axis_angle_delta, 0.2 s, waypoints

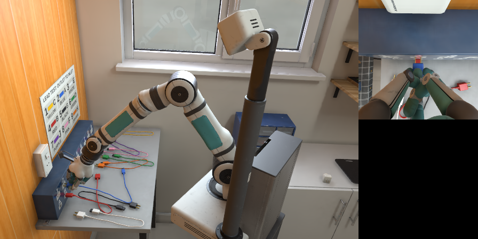R 607 329 101, 41 31 -86, -19 -89 -41, 17, tips 0 24 109, -22 9 82, 12 11 145, 4 -8 129, -16 -9 146. Base. Camera -285 825 944, 51 -71 -48, -80 -60 5

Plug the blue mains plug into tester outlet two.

position: 0.3 0.2 0.0; gripper: 1.5; thumb: 0.0 0.4 -0.9; index: 0.3 -0.2 1.2; middle: -1.6 -1.2 -1.1; ring: 0.5 -0.4 -0.7; little: 1.7 1.1 -1.1
base: 0.0 0.0 0.0
